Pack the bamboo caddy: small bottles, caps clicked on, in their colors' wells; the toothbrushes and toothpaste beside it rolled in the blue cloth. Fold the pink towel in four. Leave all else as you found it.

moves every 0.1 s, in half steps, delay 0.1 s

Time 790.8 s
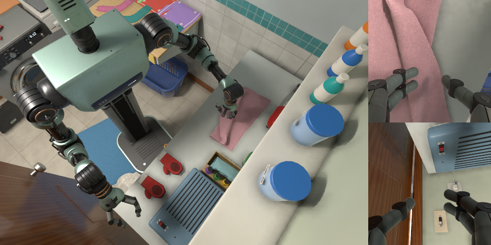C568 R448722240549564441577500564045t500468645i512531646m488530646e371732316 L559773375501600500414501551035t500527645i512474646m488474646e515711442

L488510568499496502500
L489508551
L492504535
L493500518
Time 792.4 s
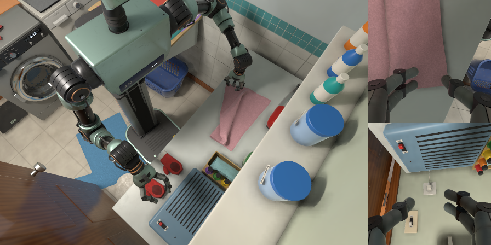C568 R479721262552564444573501569045t500468645i512531646m488530646e394732330 L576777420500600499410500544035t500527645i512474646m488474646e535688481

hold
hold
hold
hold
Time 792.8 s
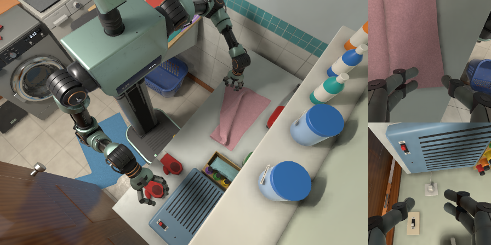C568 R475723259553564445573500569045t500468645i512531646m488530646e393731330 L573775417501600500410501544035t500527645i512474646m488474646e536689483

hold
hold
hold
hold
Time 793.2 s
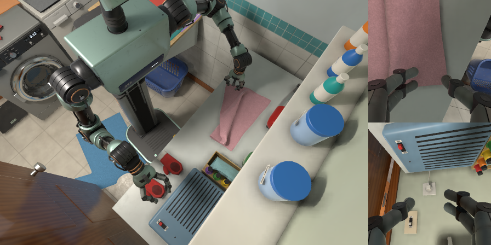C568 R477722261553564444573500569045t500468645i512531646m488530646e395732331 L575776419500600499410501543035t500527645i512474646m488474646e536688483

hold
L503514514500490500500
L508530527500480500500
L508536532500476500500
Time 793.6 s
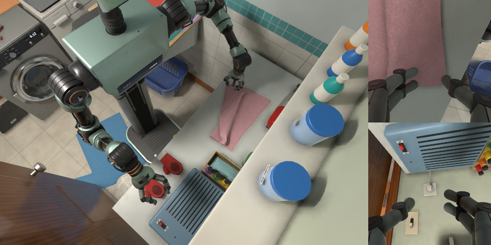C568 R477722260553564445573500569045t500468645i512531646m488530646e395732331 L575778420500600500408500539035t500527645i512474646m488474646e535689483

L506532528500478500500
L502520516500486500500
hold
hold
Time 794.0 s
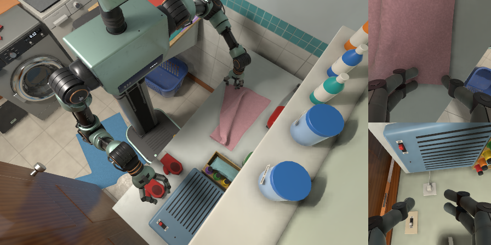C568 R477722261553564444573500569045t500468645i512531646m488530646e395732331 L576784425500600500404500527035t500527645i512474646m488474646e533692483

hold
L497498503
L497502503
L499506501
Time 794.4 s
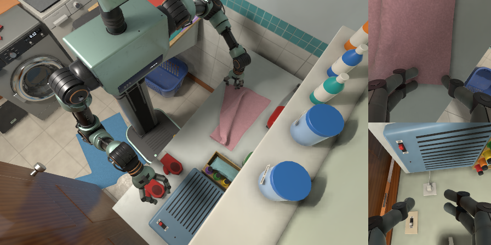C568 R477722261553564444573500569045t500468645i512531646m488530646e395732331 L576784425500600500404500527035t500527645i512474646m488474646e533692483

L499508501
L497510500
L499510499
L499508499
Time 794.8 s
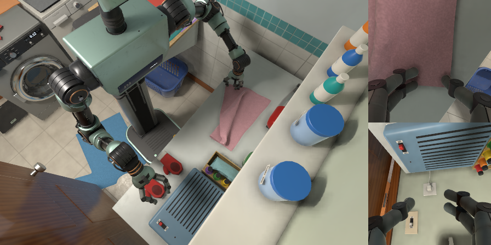C568 R477722261553564444573500569045t500468645i512531646m488530646e395732331 L576787425500600500404500527035t500527645i512474646m488474646e531695482

L499506501
L496508502
L497508500
L497498500
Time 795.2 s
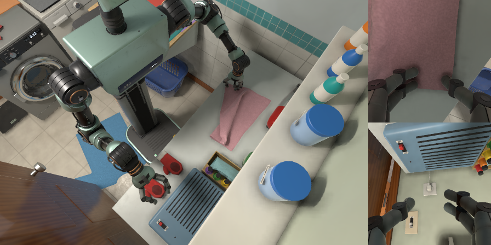C568 R477722261553564444573500569045t500468645i512531646m488530646e395732331 L577788425500600500404500527035t500527645i512474646m488474646e529697481

hold
L499500501
hold
hold
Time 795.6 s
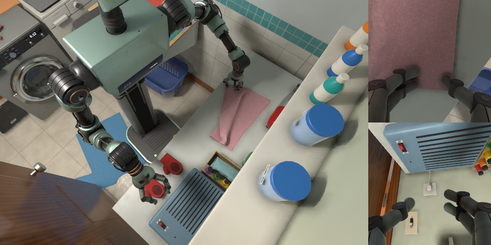C568 R477722261553564444573500569045t500468645i512531646m488530646e395732331 L577788425500600500404500527035t500527645i512475646m488474646e529697481

hold
Li500499500
Li500499501
L499500501t500499500i500500501m500501501
L499502501t500496499i500503500m500503500
L501502501t500489497i500508498m500508498
Lt500481494i500514496m500514496
Lt500478491i500517494m500518494
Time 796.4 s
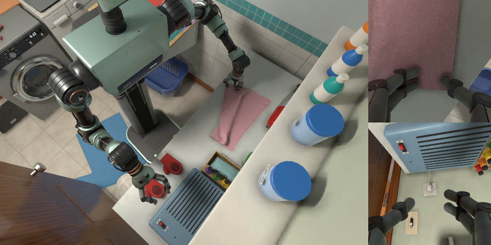C568 R477722261553564444573500569045t500468645i512531646m488530646e395732331 L577788425500600500404500527030t500524645i512477646m488476646e529698481

L500500500t500482493i500515495m500515495
L501500499t500492498i500508498m500509498
L500500500t500498501i500503501m500503501
L500500500t500501502i500501501m500501501
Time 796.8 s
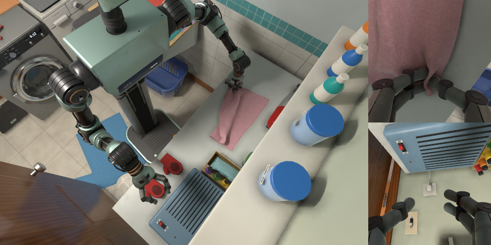C568 R477722261553564444573500569045t500468645i512531646m488530646e395732331 L577789425500600500404500527001t500507639i512489642m488489642e529699480

L500500500t500501502i500501501m500501501
L500502500
L503502500
hold
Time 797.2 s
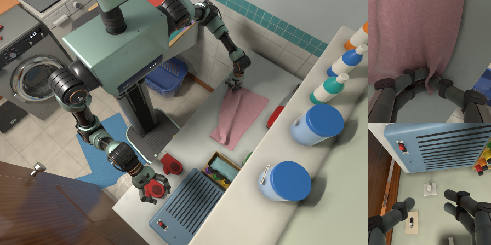C568 R477722261553564444573500569045t500468645i512531646m488530646e395732331 L578789425500600500404500527001t500509642i512490644m488490644e529699480

L503504500t500494498i500505499m500504499
Lt500492497i500506498m500506498
L503502500t500485493i500511496m500511496
Lt500483492i500513495m500513495
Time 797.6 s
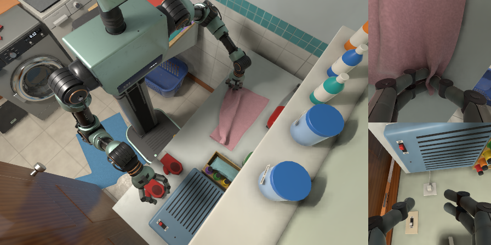C568 R476722261553564444573500569045t500468645i512531646m488530646e395732331 L578789425500600500404500527001t500509642i512491644m488491644e529700479

L503502500
L503502500t500483491i500514494
L503504500m500513494
L503504500
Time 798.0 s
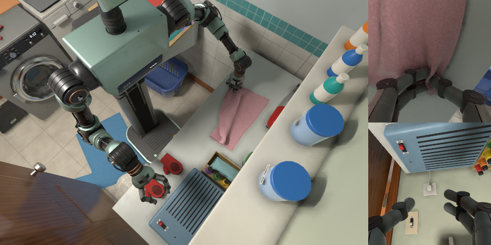C568 R477722261553564444573500569045t500468645i512531646m488530646e395732331 L579789425500600500404500527000t500508642i512491644m488492644e529700479

L503502500
hold
hold
hold
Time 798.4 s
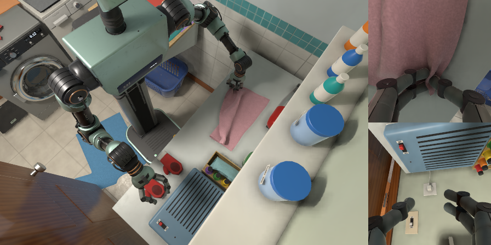C568 R477722261553564444573500569045t500468645i512531646m488530646e395732331 L579789424500600500404500527000t500508642i512491644m488492644e529700479

L503494500
L507486498500502500500
L511476497
L514470494500504500500
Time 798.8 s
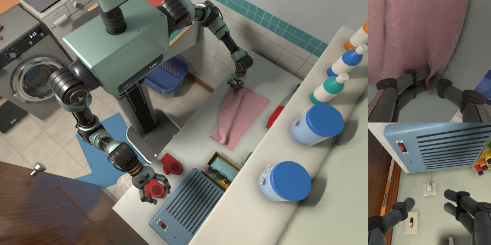C568 R477722261553564444573500569045t500468645i512531646m488530646e395732331 L581787424500600500404500528000t500508642i512491644m488492644e530699479

L515466493500504500500t500483491
L518466492500506500500
L520468491500506500500m500514494
L522468491500506500500
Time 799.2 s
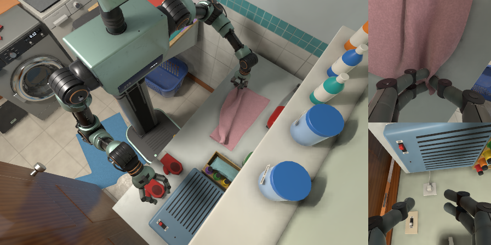C568 R477722261553564444573500569045t500468645i512531646m488530646e395732331 L585781423500600500405500531000t500507642i512491644m488492644e534696479

L524470489500506500500i500515494
L527472489500508500500
L527478489500508500500t500482490
L527480489501508501500i500515493
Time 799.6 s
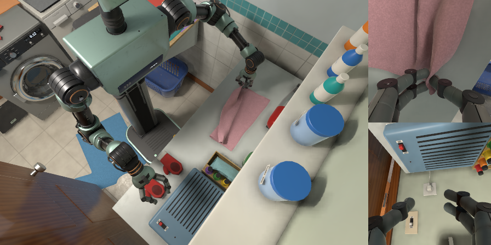C568 R477722261553564444573500569045t500468645i512531646m488530646e395732331 L591775420500600500407500536000t500508643i512492645m488492644e538695476

L528482488501508501500
L529484487503510503500
L531486488503510503500
L531488485503510503500
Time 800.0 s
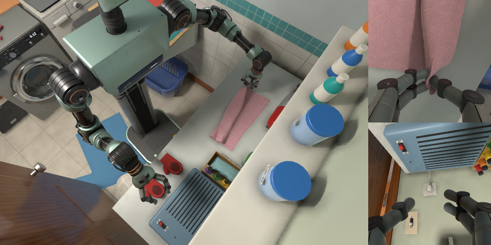C568 R477722261553564444573500569045t500468645i512531646m488530646e395732331 L597772418498600501409497542000t500508643i512492645m488492644e540699470

L529490487501510501500
L525492488501508501500
L520494491503506500500m500514494
L514496494503506500500
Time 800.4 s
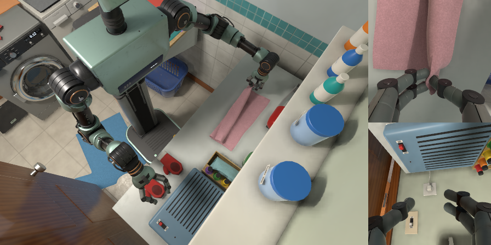C568 R477722261553564444573500569045t500468645i512531646m488530646e395732331 L604770415496600503412495548000t500508643i512492645m488492644e542704462

L507496498
hold
hold
hold
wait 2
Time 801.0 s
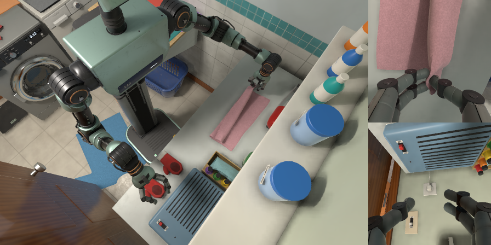C568 R477722261553564444573500569045t500468645i512531646m488530646e395732331 L605770414496600504413495550000t500508643i512492645m488493644e543705458

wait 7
L504502496499502501500
L511508494499504501500
L517512491501506501500
L521516487501506501500
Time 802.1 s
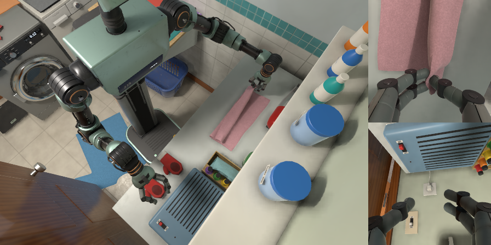C568 R477722261553564444573500569045t500468645i512531646m488530646e395732331 L607771414495600504414494551000t500508643i512492645m488493644e544706456

L522518485501508501500
L524520487501508501500
L522522488501508501500
L522522488501508501500
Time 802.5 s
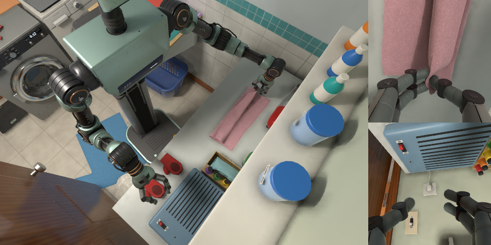C568 R477722261553564444573500569045t500468645i512531646m488530646e395732331 L612776411494600505417492555000t500508643i512492645m488493644e546709445

L522524488501508501500
L519524488500508500500
L518522490500508500500
L515518493500506500500
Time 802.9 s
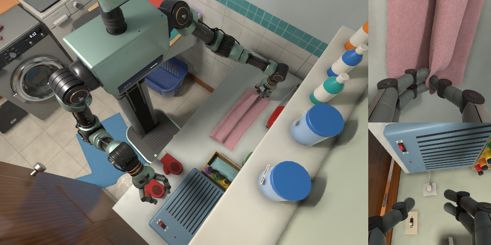C568 R477722261553564444573500569045t500468645i512531646m488530646e395732331 L617781408492600506420490560000t500508643i512492645m488493644e549708435

L510512493500504500500
L507510496500504500500
hold
hold
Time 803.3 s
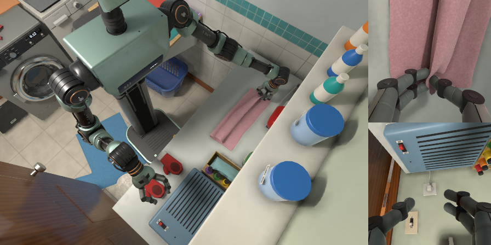C568 R477722261553564444573500569045t500468645i512531646m488530646e394732331 L620785406492599506423490563000t500508643i512492645m488493644e552705427

hold
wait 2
L497496500
hold
hold
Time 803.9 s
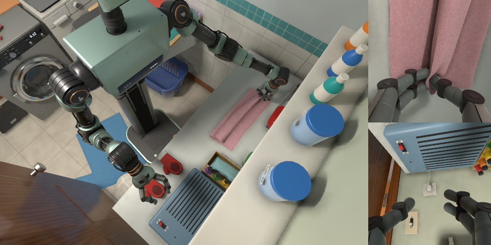C568 R477722261553564444573500569045t500468645i512531646m488530646e394732331 L620785406492599506423490563000t500508643i512492645m488493644e552705427

hold
Lt500483491i500514493m500512494
L497496500499500499500t500484492i500513494m500511495
Lt500489495i500509496m500507497
L496496502498502496500t500501500i500499500m500498500
L497496500498502496500t500509502i500493501m500492502
L497498500498500496500t500510503i500493502m500491502
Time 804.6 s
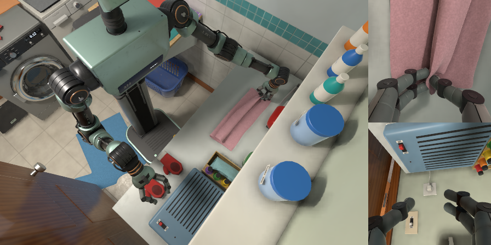C568 R477722261553564444573500569045t500468645i512531646m488530646e394732331 L620785406493600505423491563000t500508643i512491645m488492645e551706429

L497496500497500497500t500515503i500488502m500487502
L496496502497500497500t500507501i500494501m500493501
L499496501497500497500t500507500i500493500m500493500
Lt500502500i500497500m500498500
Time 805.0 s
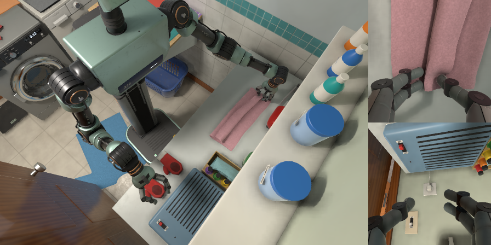C568 R477722261553564444573500569045t500468645i512531646m488530646e394732331 L620785406496600504423494564023t500521646i512481647m488480647e550708431

L499498501499500499500t500504500i500496500m500496500
L497498500500500497500t500502500
Lm500498500
L497496500
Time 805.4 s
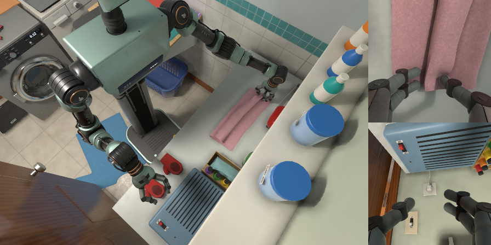C568 R477722261553564444573500569045t500468645i512531646m488530646e394732331 L620785406497600503423496564030t500524646i512477647m488477647e549708432

hold
hold
L496496502496500496500t500502500i500498500m500498500
L496496502493500493500t500504500i500496500m500497500
L496496504491500489500m500496500
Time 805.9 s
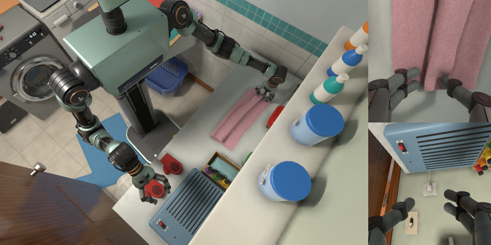C568 R477722260553564445573500569045t500468645i512531646m488530646e394732331 L620785406498600502423498564032t500525646i512476647m488476647e549708434

L494494503490500488500
L492494503488500486500t500504500i500496500m500496500
L492492503487500488500
L490492504485500486500t500505500i500495500m500495500
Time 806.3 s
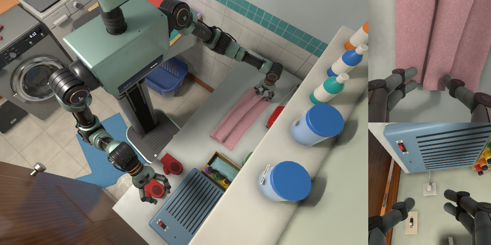C568 R477722261553564444573500569045t500468645i512531646m488530646e394732331 L620784406507600495423509564039t500529646i512472647m488472647e545710443

L489492506485500483500t500503500m500497500
L486490509485500481500t500505500i500495500m500495500
L485486510483500481500t500503500
L483486509483500481500t500505500i500495500m500495500
